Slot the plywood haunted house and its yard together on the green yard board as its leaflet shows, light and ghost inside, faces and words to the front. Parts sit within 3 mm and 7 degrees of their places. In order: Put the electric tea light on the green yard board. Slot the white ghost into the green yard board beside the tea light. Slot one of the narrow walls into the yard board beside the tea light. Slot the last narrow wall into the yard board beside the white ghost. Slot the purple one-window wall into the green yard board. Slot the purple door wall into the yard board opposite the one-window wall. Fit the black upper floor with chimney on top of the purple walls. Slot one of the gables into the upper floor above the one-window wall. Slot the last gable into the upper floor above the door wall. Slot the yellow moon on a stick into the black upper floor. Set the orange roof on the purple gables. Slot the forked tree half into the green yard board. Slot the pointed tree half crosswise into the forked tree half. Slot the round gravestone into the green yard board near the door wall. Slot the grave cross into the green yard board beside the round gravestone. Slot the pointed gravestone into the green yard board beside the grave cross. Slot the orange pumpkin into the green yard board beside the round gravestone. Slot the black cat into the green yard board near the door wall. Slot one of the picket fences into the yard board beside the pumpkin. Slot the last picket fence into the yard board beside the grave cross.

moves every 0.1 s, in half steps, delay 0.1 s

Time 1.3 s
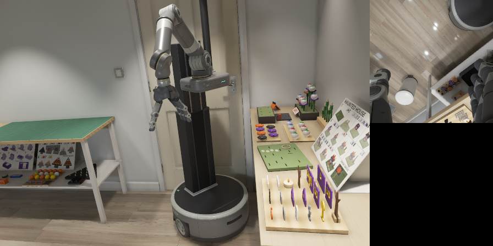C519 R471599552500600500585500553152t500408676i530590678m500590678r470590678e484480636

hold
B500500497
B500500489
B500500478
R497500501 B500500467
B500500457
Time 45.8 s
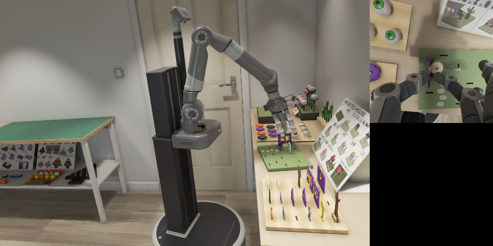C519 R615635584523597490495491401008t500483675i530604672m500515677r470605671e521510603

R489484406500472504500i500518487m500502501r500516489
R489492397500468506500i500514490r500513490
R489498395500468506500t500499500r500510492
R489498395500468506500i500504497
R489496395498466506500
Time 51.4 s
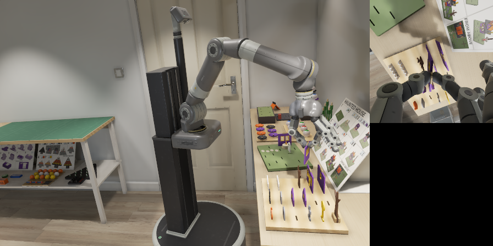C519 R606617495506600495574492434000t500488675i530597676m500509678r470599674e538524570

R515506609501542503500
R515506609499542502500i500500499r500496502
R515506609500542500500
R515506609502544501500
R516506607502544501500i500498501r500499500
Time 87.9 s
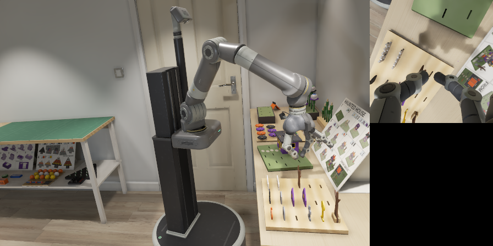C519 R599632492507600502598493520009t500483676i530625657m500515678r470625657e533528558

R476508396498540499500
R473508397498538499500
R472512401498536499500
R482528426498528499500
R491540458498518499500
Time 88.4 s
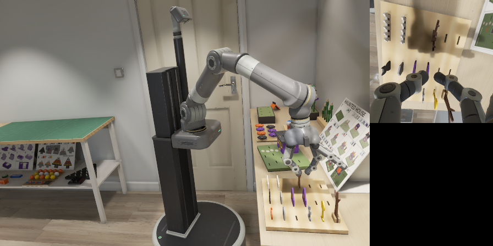C519 R592634466507600500599493486009t500483676i530625657m500515678r470625657e536538546

R496528483
R498508495
R500500500498500499500
hold
hold
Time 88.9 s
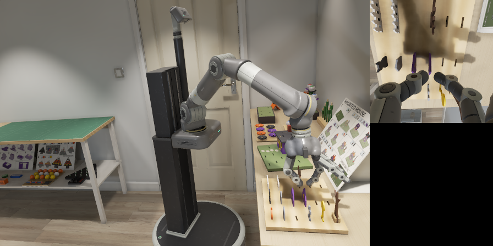C519 R590640460507600499597492478009t500483676i530625657m500515678r470625657e537542543

R499510502
R501522503
R502528501
R502524501
R500512500
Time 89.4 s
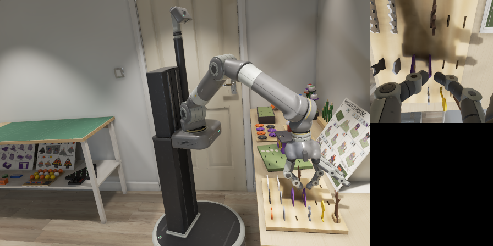C519 R591644461507600499597493478009t500483676i530625657m500515678r470625657e538544542

hold
hold
hold
R499504502t500504500m500496500
R499508502t500505500m500495500
R500506500t500505500
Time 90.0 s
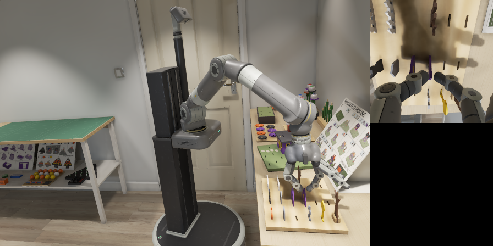C519 R591646461507600498597492478006t500484676i530625657m500513678r470625657e538544542

Rt500505500m500495500
R500494500t500502499m500496498r500499501
R500486500t500506497i500497503m500489495r500495504
R500476500t500511494i500493506m500481490r500493506
R500468500t500513494i500492507m500480490r500493506
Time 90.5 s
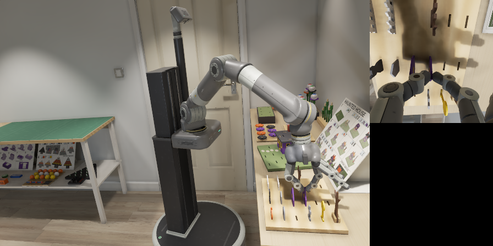C519 R591644461507600498597492478000t500487676i530624658m500510678r470622659e537543542

R500448500i500492506r500492506
R499426502i500492506r500492506
R502408511i500492506r500492506
R507406526500498500500i500492505r500492505
R517432560i500492505r500492505
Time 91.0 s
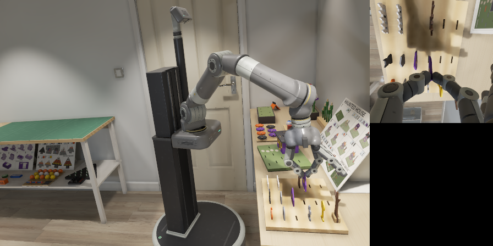C519 R591626462508600498597492478000t500488675i530612668m500510677r470611668e535536548

R525468591500496500500i500496503r500492505
R531488607i500494503r500492504
R529494608502496501500i500496502r500494503
R529498608502496501500i500501499r500496502
R529498608502496501500r500496502
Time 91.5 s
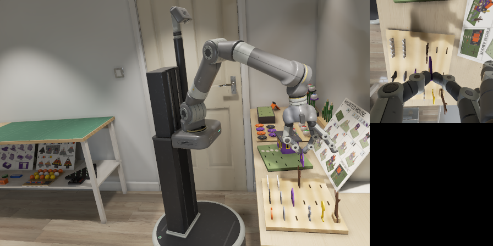C519 R598618485508600498598491481000t500488675i530601675m500510677r470600674e533525562

R530498610502494501500
R528498610
R529498608502496501500
R529496608502496501500
R529496608500496500500
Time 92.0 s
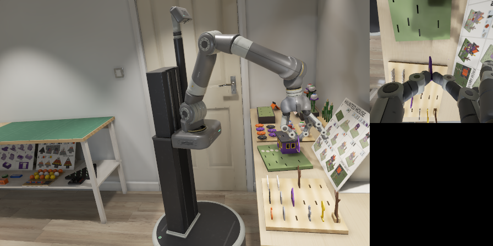C519 R606618515508600499599492485000t500488675i530603674m500510677r470596676e530517578

R527498607500496500500
R529498608502494501500
R531498609
R529498608502496501500
R529498608500496500500
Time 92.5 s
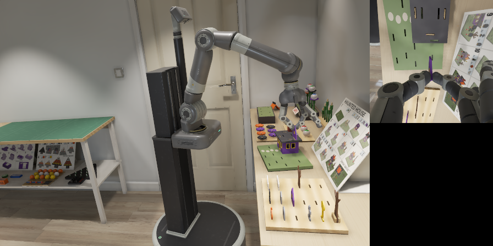C519 R614618545508600499599492489000t500488675i530603674m500510677r470596676e527514589

R530498606500496500500
R527502601502494501500
R518520569
R510538536
R504532512
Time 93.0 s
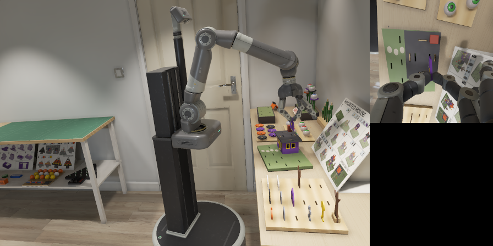C519 R622620573507600499599493493000t500488675i530603674m500510677r470596676e529513595

R501514503
R498504499
hold
R500502500
R500500500
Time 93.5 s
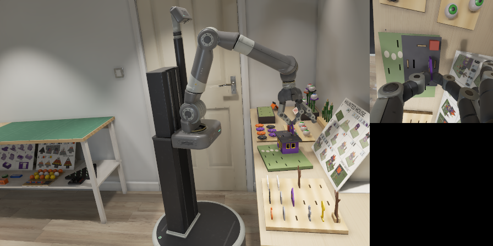C519 R622624573508600500599492493000t500488675i530603674m500510677r470596676e529513594

hold
hold
R499502502499498497500
R499506502500498496500
R497506501
R498504499
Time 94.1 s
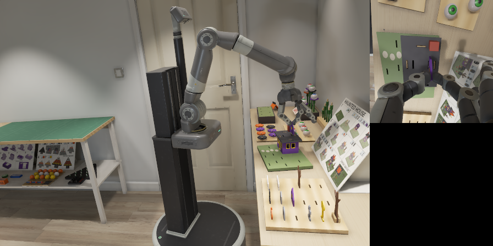C519 R622625574510600500599490494000t500488675i530603674m500510677r470596676e528513595

R500504500
R500506500
R500508500
R500506500
R500506500
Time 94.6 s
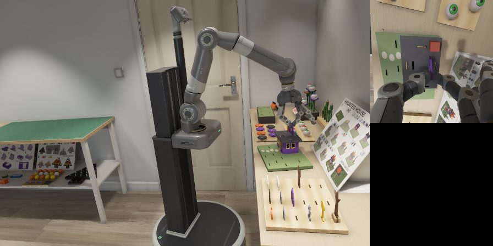C519 R622626574510600499599490494000t500488675i530603674m500510677r470596676e529513594

hold
R500502500
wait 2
R500502500t500506497i500503498m500490496r500499500
Rt500499500i500501500m500499500r500499500
Rt500498500m500501500r500501500
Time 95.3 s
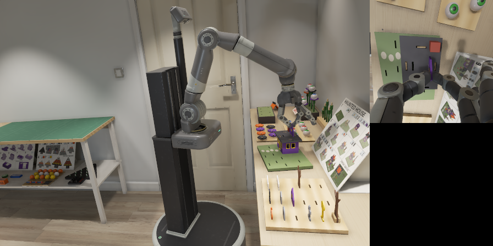C519 R622627574510600499599490494000t500488675i530602674m500510677r470595676e529514594

Rt500497500m500503500r500501500
R500498500t500497500m500504500
R500492500t500497500m500504500r500501499
R498474499t500497500i500507496r500509495
R496458494i500514491m500502500r500517490
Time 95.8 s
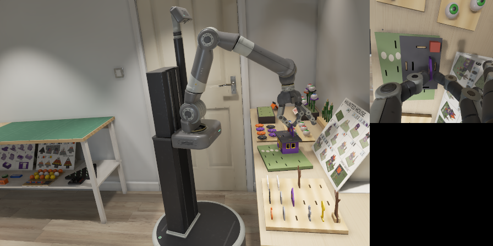C519 R622626574509600500599490494007t500484676i530603673m500515678r470597676e528513595

R486464464t500498500i500512492r500516490
R476482430500502500500i500509493m500501500r500516489
R468500410499504502500i500506495r500513490
R467510403499504502500i500507494m500501500r500510492
R466514401500506500500i500507494r500506495
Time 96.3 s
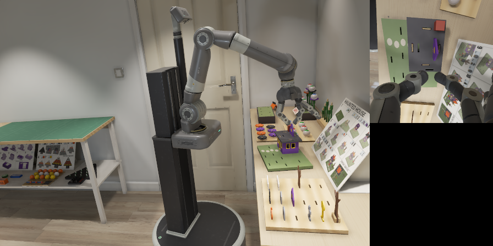C519 R616620558509600499599491492011t500482676i530618663m500516678r470620661e525513592

R464514400i500505495
R464514400500504500500
R465514403499504502500
R466516401499504502500
R466514401500504500500
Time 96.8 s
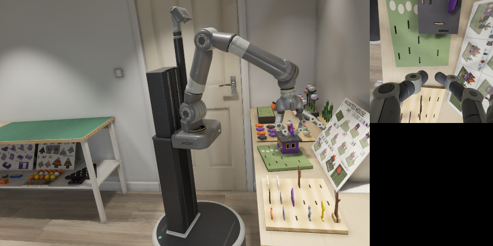C519 R607624534509600499599491488012t500481676i530624657m500517678r470624657e527514585

R463514402500506500500e505516455
R463514402e504518452
R466514401497504501500e508520452
R466514401497506501500
R465514403
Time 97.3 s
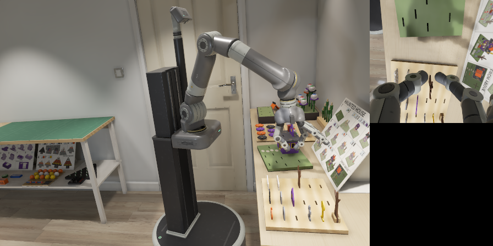C519 R596628503508600499598492484012t500481676i530624657m500517678r470624657e529520569

R465514403500504500500
R466514401500504500500
R466516401498504499500
R463516402498504499500
R465518407498504499500
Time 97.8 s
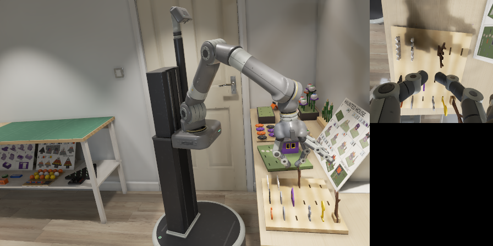C519 R587632479508600499598492481012t500481676i530624657m500517678r470624657e531528557

R476532430498504499500
R486542460
R495528485
hold
hold
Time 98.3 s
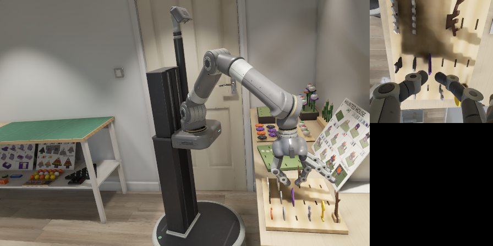C519 R581640463508600499597492478012t500481676i530624657m500517678r470624657e532537545

hold
R500500500
R500506500
R500518500
R500526500501502503500
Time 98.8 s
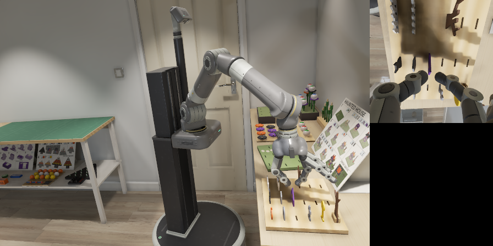C519 R581641463508600498597492478012t500481676i530624657m500517678r470624657e532537545

R500526500
R502518501500500500500
hold
R500502500
hold
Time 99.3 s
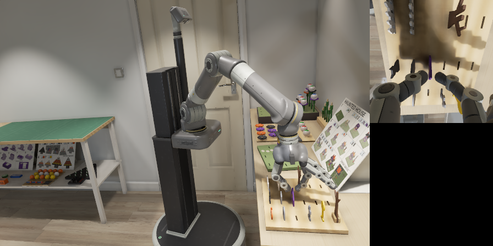C519 R581645463507600499597493478012t500481676i530624657m500517678r470624657e533539544

hold
R500504500t500504500m500495500
R500506500
R500506500t500504500
Rt500504500m500495500
Rt500504500m500495500
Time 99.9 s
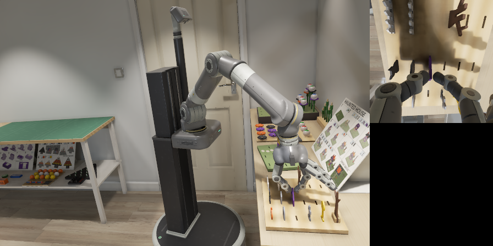C519 R581647463507600499597493478004t500485676i530624657m500512678r470624657e533539544

R500498500t500504500m500495500
R500492500t500502499i500500501m500496498
R500486500t500507497i500497503m500488494r500494505
R499478502t500512494i500493506m500481490r500493506
R500470504i500493506m500481490r500492506
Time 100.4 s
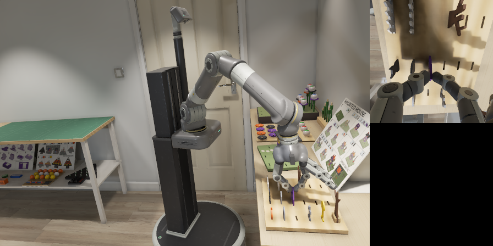C519 R581644463507600498597492478000t500487676i530623658m500510678r470622659e532538545

R507464522500498500500t500513494i500492506m500480490r500492506
R512462546i500492506m500481491r500492506
R520468576500498500500i500492506r500492505
R525476596500496500500i500492505r500492505
R528480603i500492505r500492505
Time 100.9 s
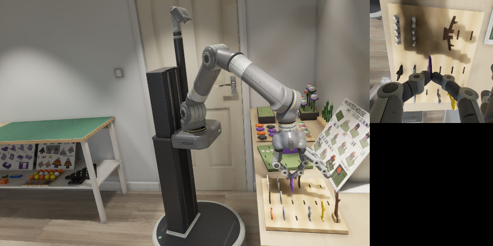C519 R584636472508600498597492479000t500488675i530612667m500509677r470611667e531531553

R527480603502496501500i500492505r500492505
R527480603502494501500i500492505r500492505
R527480603i500492504r500492504
R528480603502496501500
R528480605502496501500
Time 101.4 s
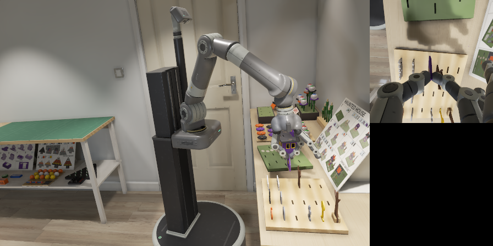C519 R592630504508600498598492483000t500488675i530599675m500509677r470598675e527518574

R526480605502496501500i500497501r500498501
R527480603502496501500
R528482603502496501500
R528482603500496500500
R528480605500494500500
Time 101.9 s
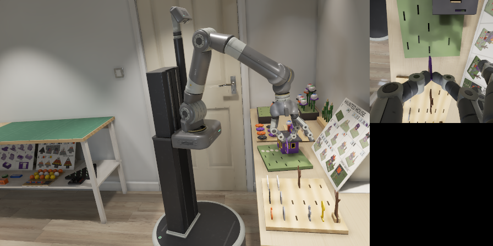C519 R599625530508600499599492487000t500488675i530595676m500509677r470595676e523513585

R527480603
R527480603502496501500
R527482603502496501500
R528482603502496501500
R527486596502496501500
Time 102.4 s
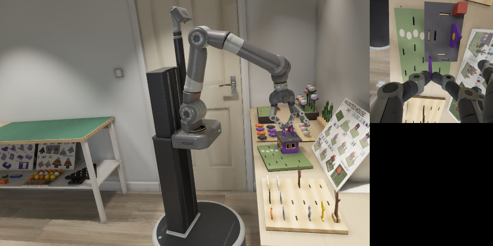C519 R607620559508600499599492491000t500488675i530595676m500509677r470595676e519511596

R517508567
R508532533500498500500
R505530510
R501514503
R500504500
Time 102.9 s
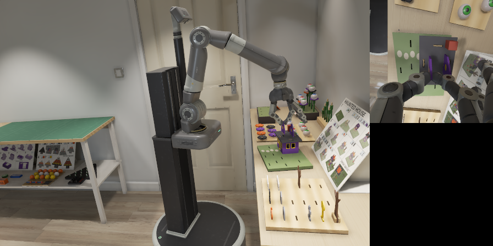C519 R612623574507600499599493493000t500488675i530595676m500509677r470595676e521511598

hold
R500502500
hold
hold
hold
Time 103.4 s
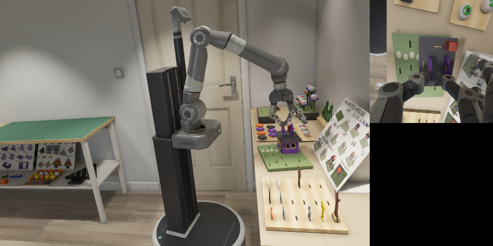C519 R612624574508600499599492493000t500488675i530595676m500509677r470595676e521511598

R498504499501500498500
R498508499501500496500
R498508499
R498508499
R500508500
R501506498
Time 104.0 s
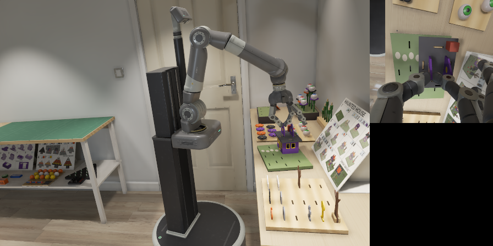C519 R611626574509600500599491493000t500488675i530595676m500509677r470595676e521511597

R500504500
R500504500
R500504500
hold
hold
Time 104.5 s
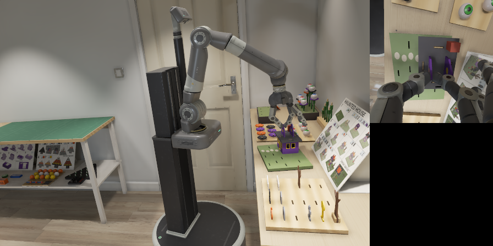C519 R611627574509600499599491493000t500488675i530595676m500509677r470595676e521511597

hold
R500500500t500506497m500490496
Rt500500499m500499500
Rt500498500m500501500
Rt500498500m500503500
R500498500t500497500m500504500
R500494500t500496500
R500480500t500497500i500505497m500504500r500505497
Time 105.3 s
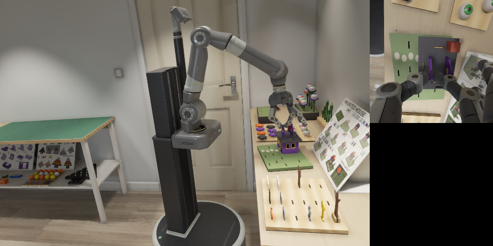C519 R611627574509600500599491493006t500484675i530595676m500513678r470595676e521511597

R498464499i500516492r500517491
R498454499t500499500i500517491r500517491
R498454499i500520487r500516490
R500472500i500514490m500501500r500512491
Ri500511491r500510492
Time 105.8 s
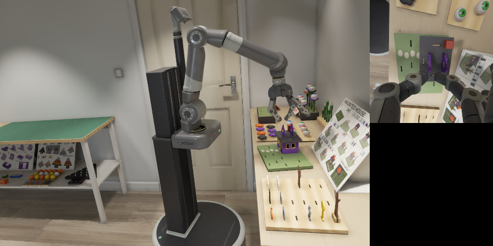C519 R611616574510600499599490493011t500482675i530618663m500516678r470615665e517510600

Ri500506495r500509493
Ri500503497
R500500496500502500500t500495500i500502498m500504500r500503497
R497504469500512500500t500487500m500513500
R492508439502522501500t500484500m500515500r500503497
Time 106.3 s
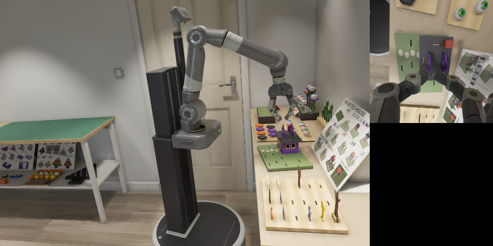C519 R611617572509600499599491489019t500478676i530624657m500521678r470622660e517510599

R488512414504530500500
R486514402507534498500
R486514398504536500500
R487514396504536500500
R487514396505538498500
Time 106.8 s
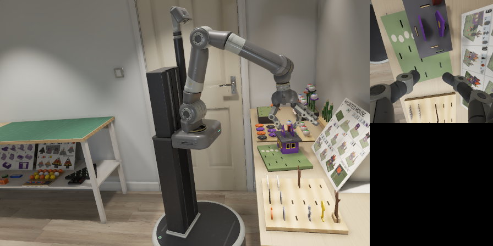C519 R608620548509600501592492461043t500466676i530624657m500532678r470622659e521512593

R487514396503538497500
R487514396503536497500
R486514398503536497500
R485514395503536497500
R487514396503536497500
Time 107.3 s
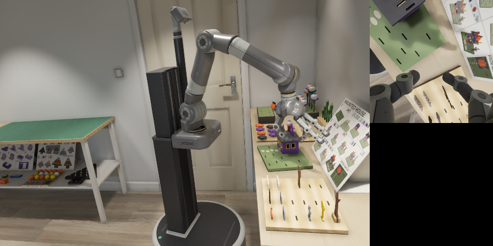C519 R603624516512599502569493428043t500465676i530624657m500532678r470623659e529517578

R486514398501538496500
R486514398502538494500
R486512398502536494500
R485514395502536494500
R487514396502536494500e510536442
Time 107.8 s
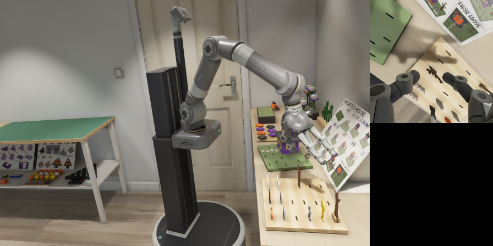C519 R599628488516599501540494408043t500465676i530624657m500532678r470623659e535526563

R486514398500538494500
R486514398500538494500
R488514399500536494500
R487514396500536496500
R486514398498536495500
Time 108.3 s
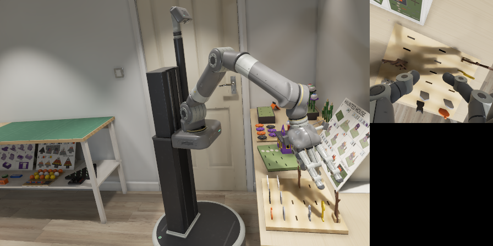C519 R595632459520598496505495400043t500465676i530624657m500532678r470623659e539539547

R486516398498536493500
R488518403498536493500
R496532428498526495500
R505540459497514497500
R505526481496506499500
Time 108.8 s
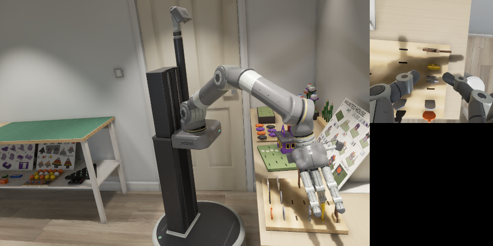C519 R593640437522597491478496403044t500465676i530624657m500532678r470623659e541555534

R502508494
hold
hold
hold
hold
R502510501
